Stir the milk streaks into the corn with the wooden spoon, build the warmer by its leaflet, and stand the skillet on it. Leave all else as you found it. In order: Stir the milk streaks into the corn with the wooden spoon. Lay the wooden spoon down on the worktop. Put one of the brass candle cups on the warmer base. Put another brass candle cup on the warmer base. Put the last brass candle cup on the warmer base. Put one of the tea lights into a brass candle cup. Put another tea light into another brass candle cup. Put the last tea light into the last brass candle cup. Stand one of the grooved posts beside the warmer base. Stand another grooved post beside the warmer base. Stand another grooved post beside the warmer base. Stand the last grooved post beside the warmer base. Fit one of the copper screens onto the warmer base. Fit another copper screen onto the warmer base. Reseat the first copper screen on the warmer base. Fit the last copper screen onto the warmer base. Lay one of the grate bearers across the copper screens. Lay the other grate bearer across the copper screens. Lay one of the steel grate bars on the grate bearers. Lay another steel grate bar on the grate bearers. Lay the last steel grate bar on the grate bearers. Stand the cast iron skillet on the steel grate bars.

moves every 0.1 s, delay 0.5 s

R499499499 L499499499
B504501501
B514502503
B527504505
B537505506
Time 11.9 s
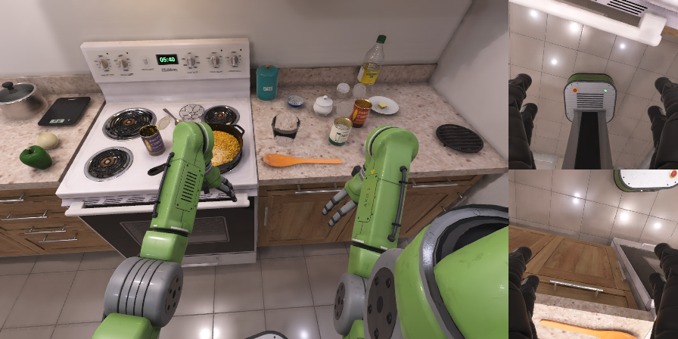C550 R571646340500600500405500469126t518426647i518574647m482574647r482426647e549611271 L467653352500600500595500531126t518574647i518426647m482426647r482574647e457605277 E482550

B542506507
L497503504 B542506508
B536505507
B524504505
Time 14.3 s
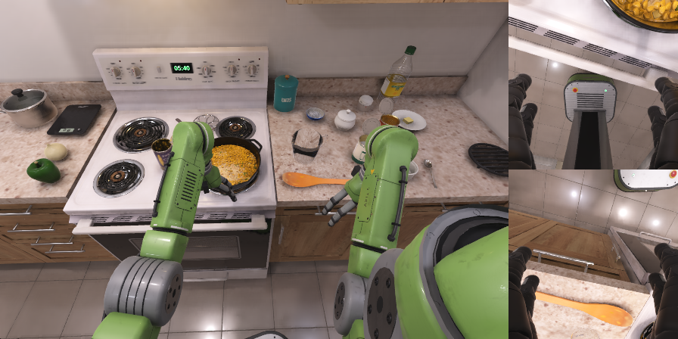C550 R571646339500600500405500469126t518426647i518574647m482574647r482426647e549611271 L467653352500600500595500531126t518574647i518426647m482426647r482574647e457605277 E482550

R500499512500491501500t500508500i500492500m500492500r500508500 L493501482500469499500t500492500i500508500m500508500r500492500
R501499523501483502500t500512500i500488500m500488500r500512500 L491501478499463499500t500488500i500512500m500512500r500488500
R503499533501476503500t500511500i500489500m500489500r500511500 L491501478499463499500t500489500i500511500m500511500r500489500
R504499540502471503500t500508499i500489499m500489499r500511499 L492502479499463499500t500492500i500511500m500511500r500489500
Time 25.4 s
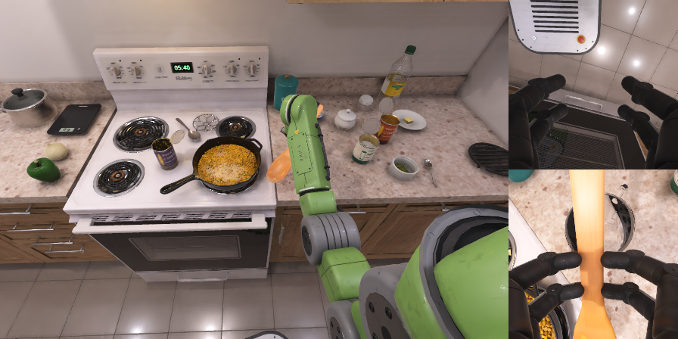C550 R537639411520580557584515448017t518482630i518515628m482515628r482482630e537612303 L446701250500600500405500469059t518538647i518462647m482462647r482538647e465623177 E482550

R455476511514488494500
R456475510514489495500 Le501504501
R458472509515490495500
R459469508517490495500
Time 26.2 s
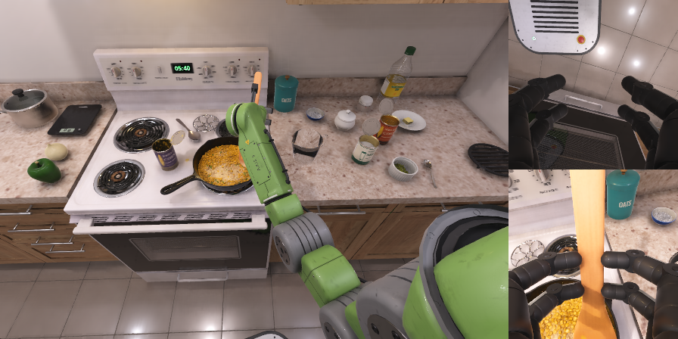C550 R497620423507549587599506489017t518482630i518515628m482515628r482482630e524613303 L446701250500600500405500469059t518538647i518462647m482462647r482538647e465624177 E482550

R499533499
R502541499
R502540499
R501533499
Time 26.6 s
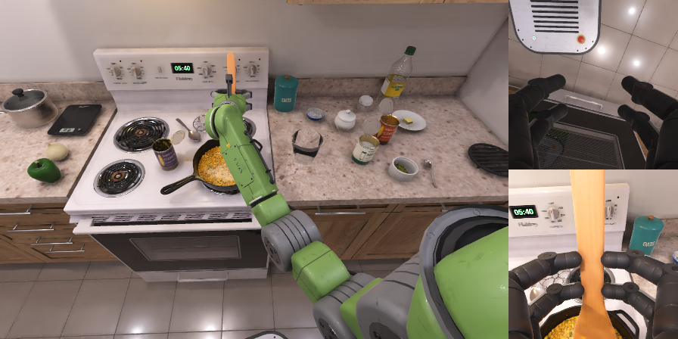C550 R482610426500529596600500501017t518482630i518515628m482515628r482482630e520614302 L446701250500600500405500469059t518538647i518462647m482462647r482538647e465624177 E482550

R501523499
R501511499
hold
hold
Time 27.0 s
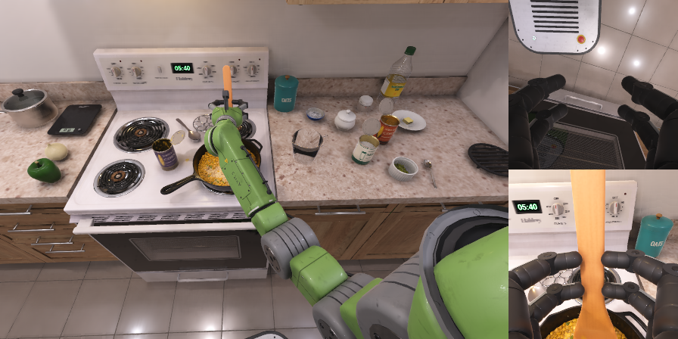C550 R481624426498526596600500502017t518482630i518515629m482516629r482483630e521620300 L446701250500600500405500469059t518538647i518462647m482462647r482538647e465624177 E482550

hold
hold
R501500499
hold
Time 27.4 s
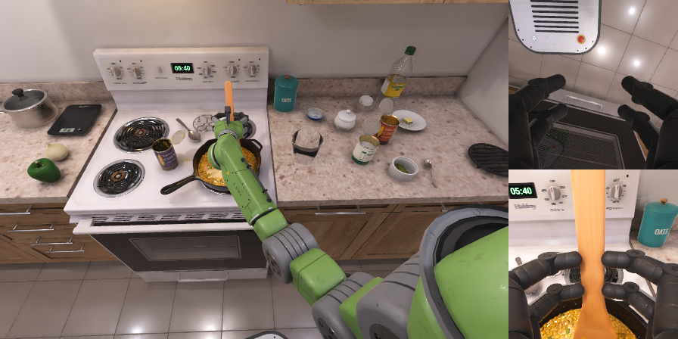C550 R481633426498526597600500502017t518482630i518515629m482516629r482483630e521622300 L446701250500600500405500469059t518538647i518462647m482462647r482538647e465624177 E482550

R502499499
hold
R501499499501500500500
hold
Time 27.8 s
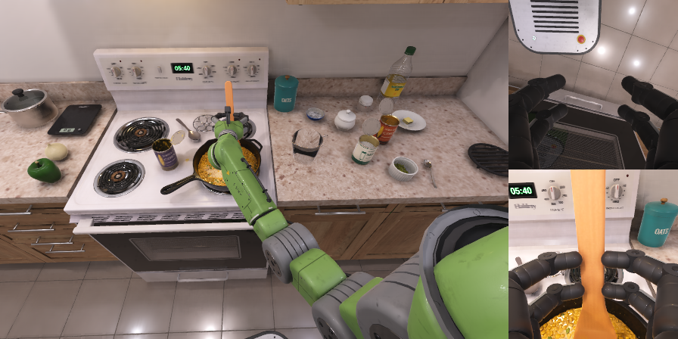C550 R481633427498526596600500502017t518482630i518515629m482516629r482483630e521622300 L446701250500600500405500469059t518538647i518462647m482462647r482538647e465624177 E482550

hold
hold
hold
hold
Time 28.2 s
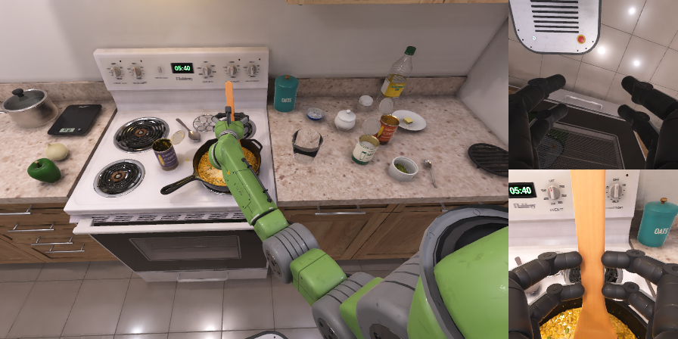C550 R481633427498526596600500502017t518482630i518515629m482516629r482483630e521622300 L446701250500600500405500469059t518538647i518462647m482462647r482538647e465624177 E482550

hold
hold
hold
hold
